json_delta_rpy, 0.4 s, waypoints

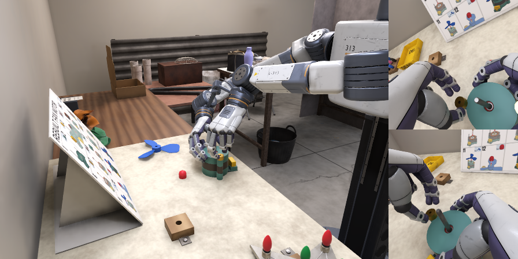R 581 -111 63, -21 77 -60, 96 27 0, 78, tips 15 -1 125, 23 91 126, 6 92 125, -10 41 59, -21 41 53. L 589 -57 94, 0 0 -100, -93 -37 0, 28, tips 15 -26 125, 23 -69 126, 6 -68 126, -10 -40 66, -21 -39 59. Base. Camera 942 578 462, -37 -85 -38, -92 40 -2

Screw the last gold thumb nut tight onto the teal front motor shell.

{"right": {"position": {"x": 0.0, "y": 0.3, "z": 0.4}, "rotation": {"roll": -0.1, "pitch": 0.1, "yaw": -0.2}, "grip": 0.66, "thumb": {"thumb_x": 1.5, "thumb_y": 22.4, "thumb_z": 0.9}, "index": {"index_x": -0.9, "index_y": -9.9, "index_z": 0.9}, "middle": {"middle_x": 0.2, "middle_y": -12.1, "middle_z": -0.8}, "ring": {"ring_x": 0.0, "ring_y": 1.7, "ring_z": -3.7}, "little": {"little_x": 0.2, "little_y": 0.3, "little_z": -0.8}}, "left": {"position": {"x": -0.8, "y": -1.8, "z": -12.0}, "grip": 0.15, "thumb": {"thumb_x": 0.0, "thumb_y": -6.0, "thumb_z": 0.0}, "index": {"index_x": 0.0, "index_y": 8.9, "index_z": 0.1}, "middle": {"middle_x": 0.0, "middle_y": 7.2, "middle_z": 0.0}, "ring": {"ring_x": 0.2, "ring_y": 0.3, "ring_z": 0.0}, "little": {"little_x": 0.1, "little_y": -0.7, "little_z": -0.5}}, "base": {"forward": -0.7, "left": 0.1, "turn_left": 0.0}}
